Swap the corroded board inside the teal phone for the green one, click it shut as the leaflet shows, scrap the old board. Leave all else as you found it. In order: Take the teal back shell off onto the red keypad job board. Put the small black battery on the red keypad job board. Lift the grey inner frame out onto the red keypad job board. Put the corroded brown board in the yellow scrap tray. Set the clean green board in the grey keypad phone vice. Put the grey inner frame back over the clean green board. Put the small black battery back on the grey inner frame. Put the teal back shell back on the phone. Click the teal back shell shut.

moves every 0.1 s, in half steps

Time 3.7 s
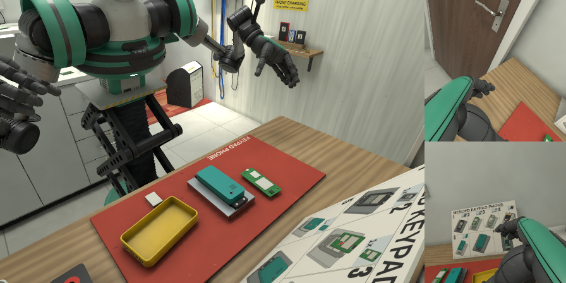C533 R434536344582555514537467413096t515488623i521606624m504606625r487607622l472604602e362590398 L546557424498559419404477486096t515512623i521394624m504394625r487393622l472396602e520574528

hold
Lm500502500
Li498500500m500519499r500511501l500502501
Li496500500m500544485r500542494l502524507
Li495500500m502554462r502563467l506554496
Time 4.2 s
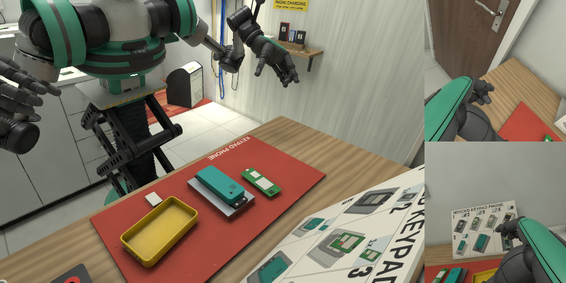C533 R434536344582555514537467413096t515488623i521606624m504606625r487607622l472604602e362590398 L546557424498559419404477486085t515512623i518395624m504429617r487424619l473412608e520574528

Lm502540457r503550448l507560468
Li498500500m502516470l505537455
Ll501510466
Lm500501494l500500486
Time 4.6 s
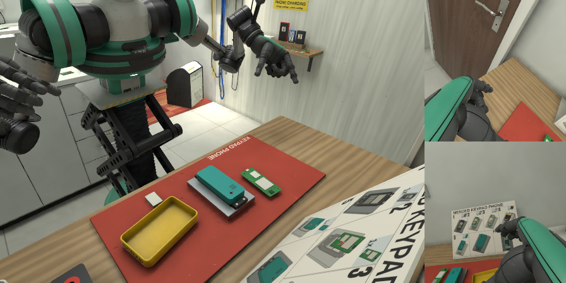C533 R434536344582555514537467413096t515488623i521606624m504606625r487607622l472604602e362590398 L546557424498559419404477486072t515512623i515395624m506456578r490461571l478462564e520574528

Lm500500496r500499495l500499494
Lm500500497 B503497494
Lr500500498 B509489479
Lr500500499 B515480462
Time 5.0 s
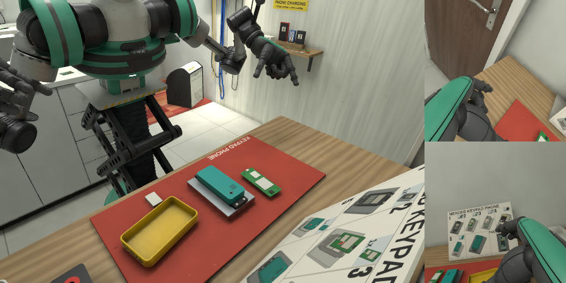C533 R428535341583555510533466412096t515488623i521606624m504606625r487607622l472604602e359590397 L544557416494558419403477490072t515512623i515394624m506456575r490460567l479461560e521574523

B519475452
B519475453
B515481465
B507492483
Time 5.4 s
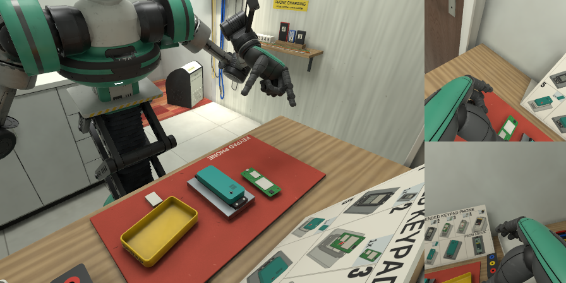C533 R410537326584555501522467408096t515488623i521606624m504606625r487607622l472604602e348590393 L533557387485559421403477501072t515512623i515394624m506456575r490460566l479461560e525574497

hold
hold
hold
hold
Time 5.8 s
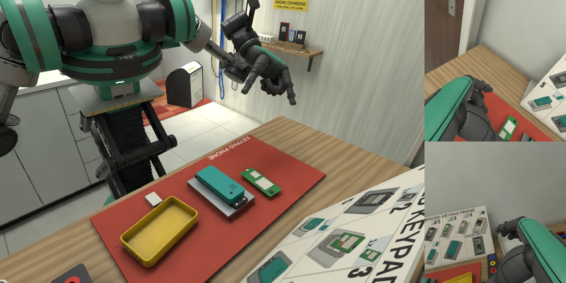C533 R410536329584555500522466408096t515488623i521606624m504606625r487607622l472604602e348590394 L534557389485558420403477502072t515512623i515394624m506456575r490460566l479461560e525574496

hold
hold
hold
hold
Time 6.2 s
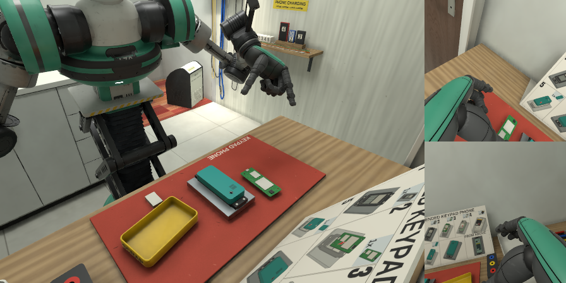C533 R410536328584555500522466408096t515488623i521606624m504606625r487607622l472604602e348590393 L534557389485559420403477502072t515512623i515394624m506456575r490460566l479461560e525574496

hold
L492504492507512494500t500497501i500502501
L486510487513526486500t500492502i500508502
L483512482516538481500t500489501i500512501
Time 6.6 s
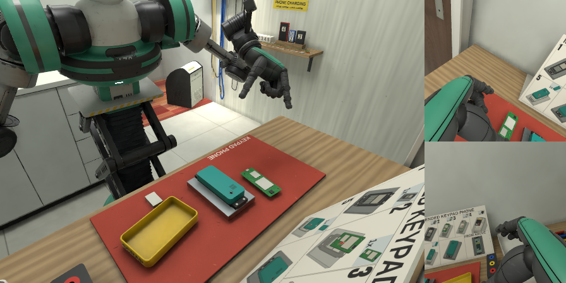C533 R410536328584555500522467408096t515488623i521606624m504606625r487607622l472604602e348590393 L532559387479564426402483513063t515507625i515402626m506456575r490460566l479461560e526573496

L478514479519544480500t500488500i500511500
L477512477523546477500t500490500i500507499
L477512477522548475500t500496500i500502500m500500499
L475512478520548476500t500483500i500516500m500500497r500499498l500500498
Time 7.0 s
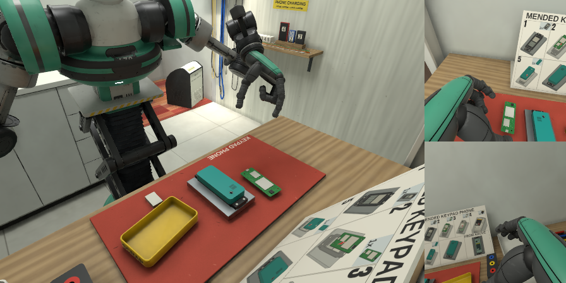C533 R410536328584555500522467408096t515488623i521606624m504606625r487607622l472604602e348590393 L526562383470579447410495544047t515496625i515411626m506456574r490460566l479461560e530569492

L473512478518550476500t500495500i500505500m500500499r500499500l500500499
L471510477514550475500t500487499i500513499m500500498r500500498l500500498
L471508477511550474500t500508500i500492500m500500502r500500501l500500501
L473506478511550474500t500508500
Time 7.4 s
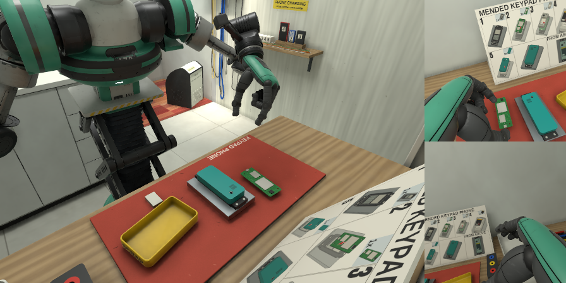C533 R410536328584555500522467408096t515488623i521606624m504606625r487607622l472604602e348590393 L520565379470590468432504574037t515489625i515417626m506456573r490460565l478461559e532566487

L476504480510550475500i500491500
L478502481510550475500
L481500483510550475500
L481500483505550474500
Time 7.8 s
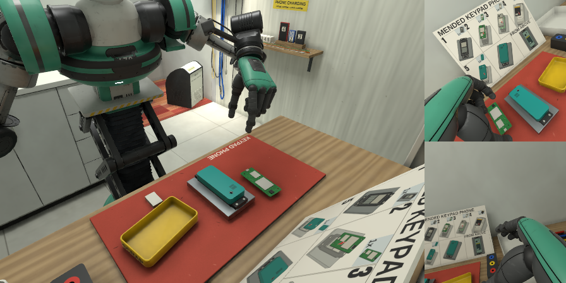C533 R410536328584555500522467408096t515488623i521606624m504606625r487607622l472604602e348590393 L517566376478596483461507592046t515495625i515412626m506456574r490459566l478461560e533563479

L481500483503552474500
L481500483501552475500
L483498482501552473500
L484500481501550473500
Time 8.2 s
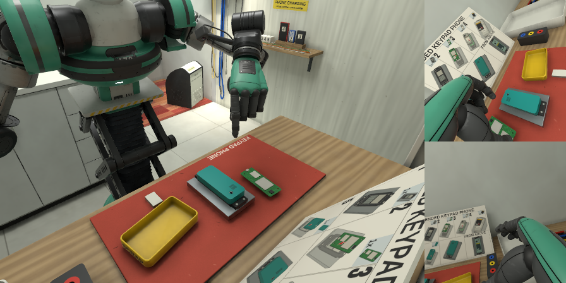C533 R410536328584555500522467408096t515488623i521606624m504606625r487607622l472604602e348590393 L513566372494599491505510599046t515495625i515412626m506456574r490459566l478461560e534561473

L484500480499550473500
L486504479497550474500
L486504479495552474500
L486506479493552473500
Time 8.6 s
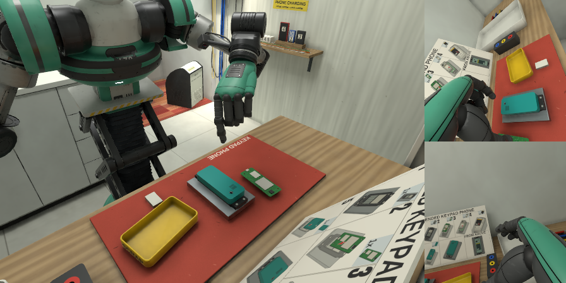C533 R410536328584555500522467408096t515488623i521606624m504606625r487607622l472604602e348590393 L510567367510599487543507590046t515495625i515412626m506456574r490459566l478461560e533559467

L486508479491550474500
L486512479493548475500
L485516477494546477500
L482526474495534483500
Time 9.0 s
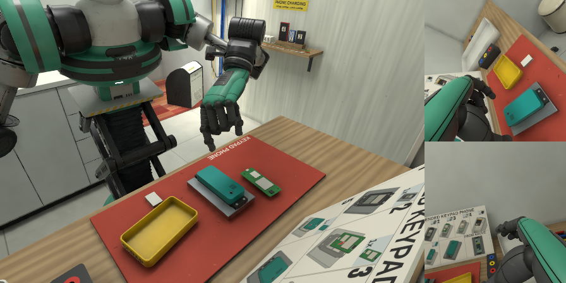C533 R410536328584555500522467408096t515488623i521606624m504606625r487607622l472604602e348590393 L507570361521595476572501570046t515495625i515412626m506456574r490459566l478461560e532558462

L477532471497520490500
L476534473
L480532479
L486520487498500501500
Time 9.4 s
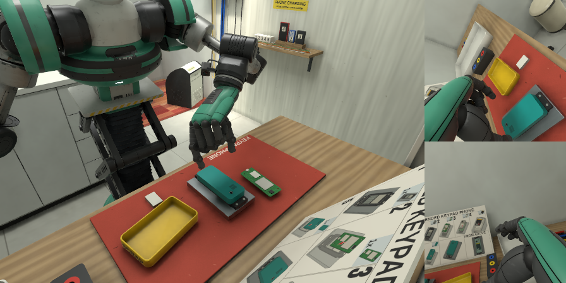C533 R410536328584555500522467408096t515488623i521606624m504606625r487607622l472604602e348590393 L503576356522594475576499565046t515495625i515412626m506456575r490459566l478461560e529561458

hold
hold
hold
hold
L504520501500498500500
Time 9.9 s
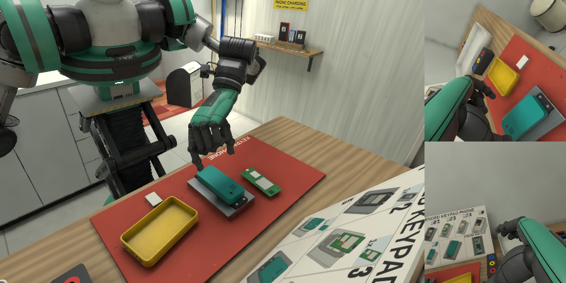C533 R410536328584555500522467408096t515488623i521606624m504606625r487607622l472604602e348590393 L503577356522594474576500565046t515495625i515412626m506456575r490459566l478461560e529561457

L506542500500496500500
L508550500500496500500
L508546500500496500500
L504536501
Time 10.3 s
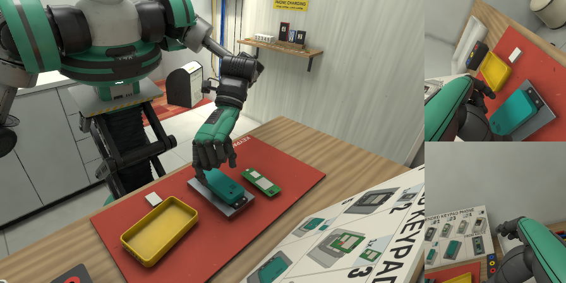C533 R410536328584555500522467408096t515488623i521606624m504606625r487607622l472604602e348590393 L504586356523594475574500568046t515495625i515412626m506456575r490459566l478461560e528565460

L501528502
L500522500
L500522500
hold
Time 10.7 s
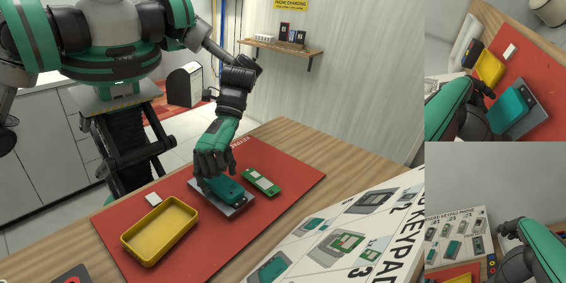C533 R410536328584555500522467408096t515488623i521606624m504606625r487607622l472604602e348590393 L505593356523594475573500568046t515495625i515412626m506456575r490459566l478461560e527567461

L500504500
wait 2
Lt500498500i500502500
Lt500496500i500504500
hold
Lt500496500i500504500
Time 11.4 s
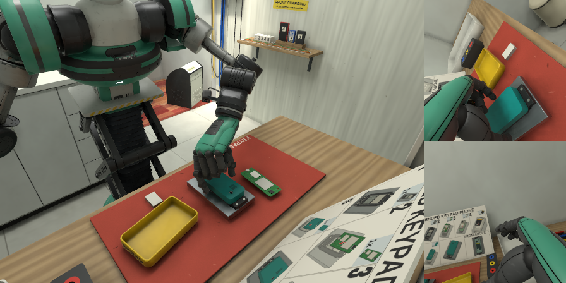C533 R410536328584555500522467408096t515488623i521606624m504606625r487607622l472604602e348590393 L505593356523594475573500568041t515492625i515415626m506456575r490459566l478461560e527567461

Lt500497500i500504500
Lt500497500i500504500
Lt500497500i500504500
Lt500497500i500505500
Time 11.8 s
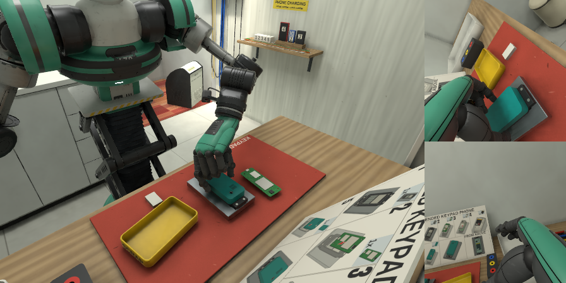C533 R410536328584555500522467408096t515488623i521606624m504606625r487607622l472604602e348590393 L505593356523594475573500568036t515489625i515419626m506456575r490459566l478461560e527567461

Lt500497500i500505500
Lt500496500i500506500
Lt500496500i500501500
Lt500496500
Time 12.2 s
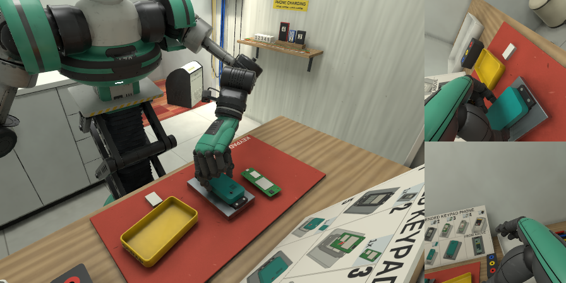C533 R410536328584555500522467408096t515488623i521606624m504606625r487607622l472604602e348590393 L504593356523594475573500568030t515485625i515424626m506456574r490459566l478461560e527567461

Li500505499
Lt501490499i501514498m500500497r500500498l501500498
Lt501483497i502521496r500500497
Lt501481496i502522495m500500497l501499497
Lt501479496i502522495m500500497r500500497
Lm500500497r500500497l501500498
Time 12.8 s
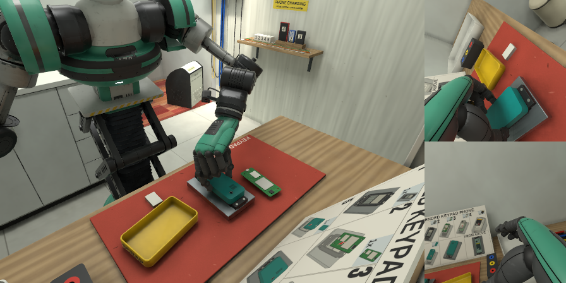C533 R410536328584555500522467408096t515488623i521606624m504606625r487607622l472604602e348590393 L504593356523594475574500568027t515483625i515426626m506456570r490459562l479460556e527567461

Lm500500497r500500497l500500498
Lm500500497r500500497l500500498
hold
L501498502m500500497r500499497l500499498
L501494502
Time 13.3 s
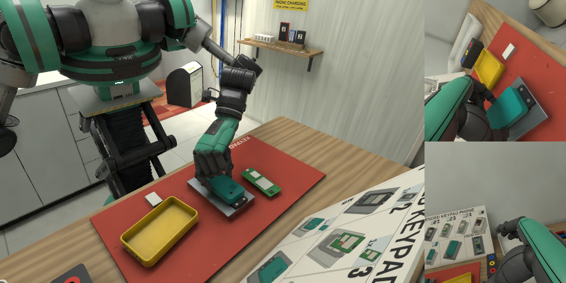C533 R410536328584555500522467408096t515488623i521606624m504606625r487607622l472604602e348590393 L504593356523594475574500568027t515483625i515425626m506456565r490459558l479460553e527567461

L501492502m500500497l500499498
L500488500m500499498r499499498
L500484500
L501488502
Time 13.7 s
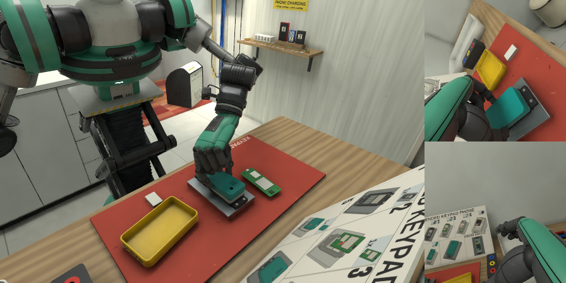C533 R410536328584555500522466408096t515488623i521606624m504606625r487607622l472604602e348590393 L505590356523594475573500568027t515483625i514426626m506455563r490458556l478459551e527566461

L500488500
L500490500
L498490501
L498488501
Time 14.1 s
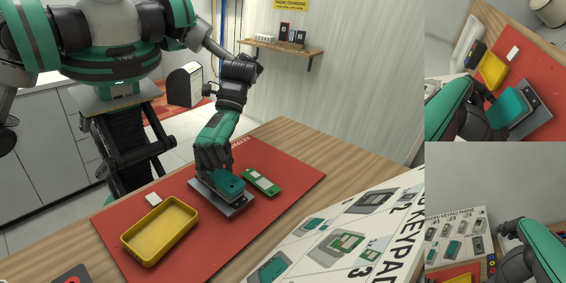C533 R410536328584555500522467408096t515488623i521606624m504606625r487607622l472604602e348590393 L504588356523594475573500568027t515483625i514426626m506455563r490458556l478459551e528566461

L500488500
hold
hold
hold
L517488510
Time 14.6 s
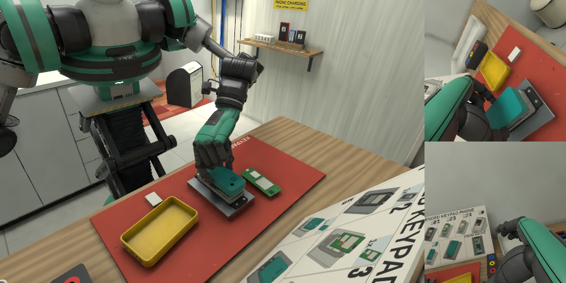C533 R410536328584555500522467408096t515488623i521606624m504606625r487607622l472604602e348590393 L505587356523594475573500568027t515483625i514426626m506455563r490458556l478459551e528565460

L537480521
L561492533
L578512541
L588520546
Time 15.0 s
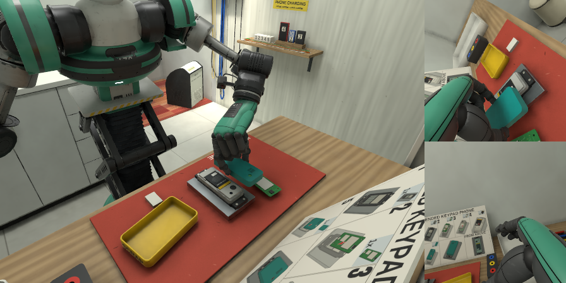C533 R410536328584555500522467408096t515488623i521606624m504606625r487607622l472604602e348590393 L514585361523594475573500568027t515483625i514426626m506455563r490458556l478459551e531564468

L588520548502502499500t500480495i503522494r500499500l500499499
L588520548e513486548
L588518546
L585518545
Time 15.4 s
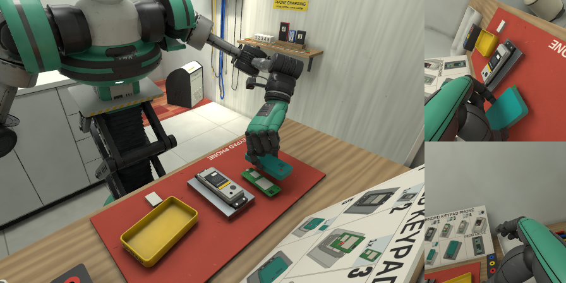C533 R410536328584555500522466408096t515488623i521606624m504606625r487607622l472604602e348590394 L535590372523594475574500567028t514484624i515427625m506455563r490457556l478458551e534562478

L578522543502502499500
L559526532
L536530519
L517530510
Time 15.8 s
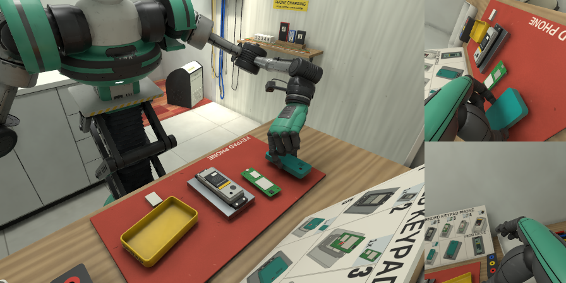C533 R410536328584555500522467408096t515488623i521606624m504606625r487607622l472604602e348590394 L548596379523594475575499566028t514484624i515427625m506455563r490457556l478458551e534561483

L505522503
L498512501
L498504501
hold
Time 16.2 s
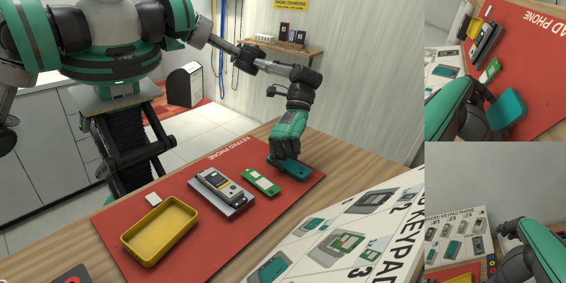C533 R410536328584555500522467408096t515488623i521606624m504606625r487607622l472604602e348590394 L549599379523594475575499567028t514484624i515427625m506455563r490457556l478458551e534562483

hold
L500502500t501489499i502510499
Lt501500500i500501500
Lt500501500i500499500
Lt500501500i500499500
Lt500501500i500498500
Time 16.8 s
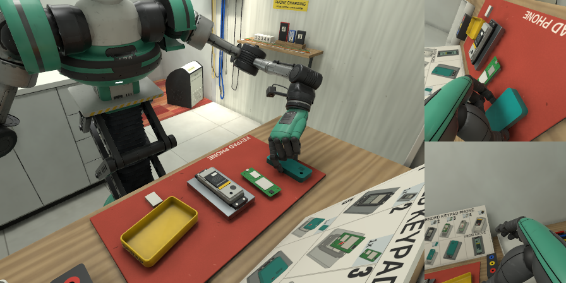C533 R410536328584555500522467408096t515488623i521606624m504606625r487607622l472604602e348590394 L549599379523594475575499567032t514486624i515425625m506455563r490457556l478458551e534562483

Lt500502500i500497500
Lt500506500i500492500m500501504r500500503l500502503
Lt501504500i501491500m500502507r500501504l500501503
Lt501501500i501491500m500502507r500503505l501502506
Li501493500m500500506r500502505l501500504
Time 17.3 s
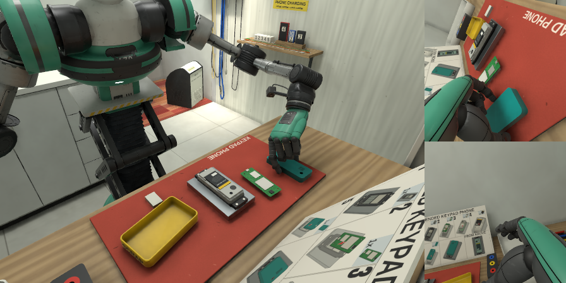C533 R410536328584555500522467408096t515488623i521606624m504606625r487607622l472604602e348590394 L549599379523594475575499567038t514491624i515417625m506457569r490459560l478460554e534562483

L500502500m500499504r500500504l500500503
L500504500m500499503r500499503l500500502
L500506500i500498500r500500502
L500508500r500500502
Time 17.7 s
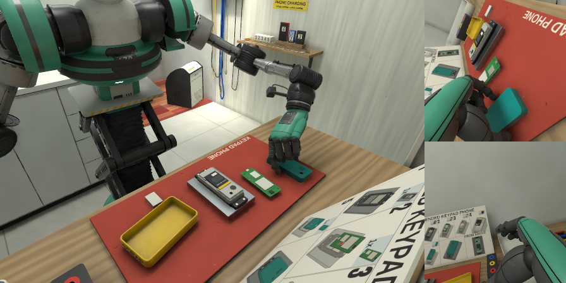C533 R410536328584555500522466408096t515488623i521606624m504606625r487607622l472604602e348590394 L549599379523594475575499567039t515490624i515415625m506456574r490459564l478460558e534563483

L500510500i500499500r500501501l501500501
hold
Li501500500l500501501
Lt500497500i501504500
Lt500492500i501509500m500500498r500499498l500500499
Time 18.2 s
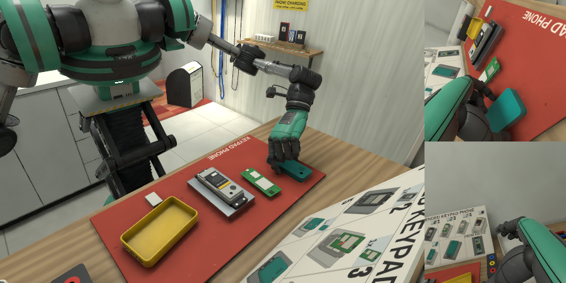C533 R410536328584555500522466408096t515488623i521606624m504606625r487607622l472604602e348590394 L549599379523594475575500567039t515490624i514415625m506456574r490460566l478461559e533563483

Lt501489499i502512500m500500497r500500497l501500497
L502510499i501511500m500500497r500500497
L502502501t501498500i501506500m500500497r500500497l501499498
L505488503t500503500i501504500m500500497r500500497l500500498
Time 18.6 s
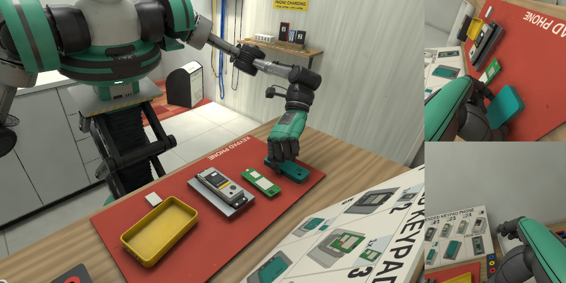C533 R410536328584555500522467408096t515488623i521606624m504606625r487607622l472604602e348590394 L548599379523594475575500566028t515481624i514419625m506456570r490460562l479460556e533563483

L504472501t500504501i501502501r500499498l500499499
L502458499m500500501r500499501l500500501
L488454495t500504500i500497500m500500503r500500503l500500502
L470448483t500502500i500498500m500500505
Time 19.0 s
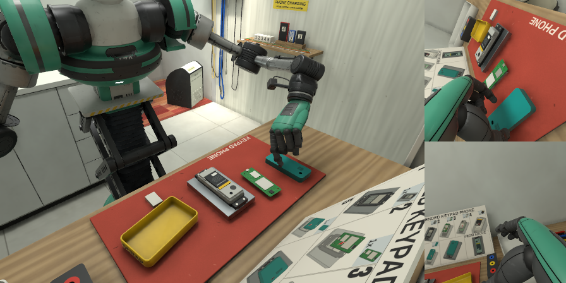C533 R410536328584555500522467408096t515488623i521606624m504606625r487607622l472604602e348590394 L549593379523594475575499567031t515485624i515421626m506456569r490459562l479460556e535561483

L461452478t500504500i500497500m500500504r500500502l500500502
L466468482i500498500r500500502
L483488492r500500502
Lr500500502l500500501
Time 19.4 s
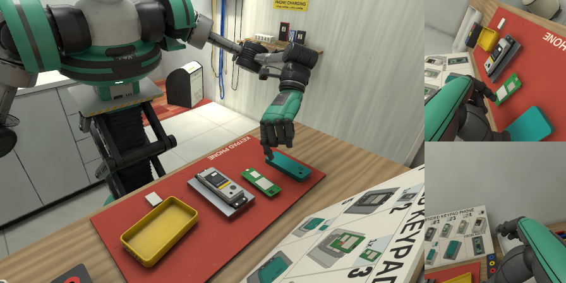C533 R410536328584555500522467408096t515488623i521606624m504606625r487607622l472604602e348590394 L542585375523594476575499566037t515489624i515418626m506456574r490460565l478460558e535559480

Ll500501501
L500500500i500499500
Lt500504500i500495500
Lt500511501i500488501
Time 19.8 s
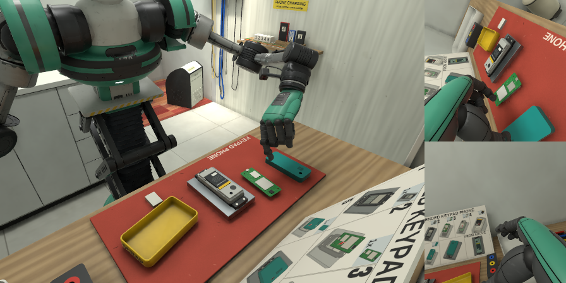C533 R410536328584555500522467408096t515488623i521606624m504606625r487607622l472604602e348590394 L542585376523594475575499566038t515489624i515417626m506456574r490460566l478461559e535559480

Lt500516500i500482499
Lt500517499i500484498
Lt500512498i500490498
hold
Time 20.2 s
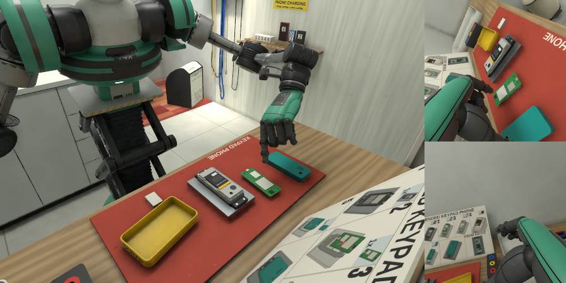C533 R410536328584555500522467408096t515488623i521606624m504606625r487607622l472604602e348590394 L542585375523594475575499566069t515510624i515395624m506456574r490460566l478461559e535559480

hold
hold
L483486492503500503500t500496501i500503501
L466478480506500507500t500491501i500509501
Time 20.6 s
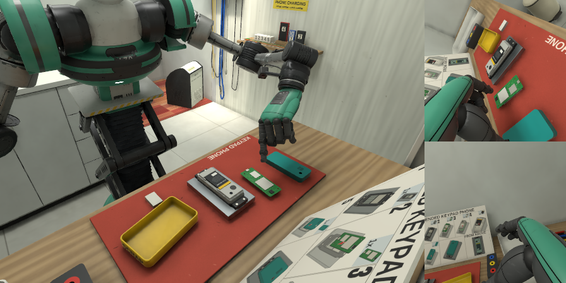C533 R410536328584555500522467408096t515488623i521606624m504606625r487607622l472604602e348590394 L540583374522595477575499566067t515509624i515398625m506456574r490460566l478461559e535559479

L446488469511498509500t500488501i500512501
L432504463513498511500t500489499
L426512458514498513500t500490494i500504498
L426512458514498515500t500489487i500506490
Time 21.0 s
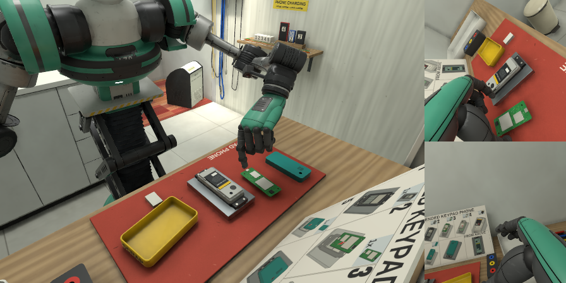C533 R410536328584555500522467408096t515488623i521606624m504606625r487607622l472604602e348590394 L525585367513598487574499567045t515494621i515411625m506456574r490460566l478461559e533560468

L426512458514498515500t501489484i501510484
L427512460512500513500t501490488i501510484
L429514462512500513500i500503492
L437516466512498513500i500503497
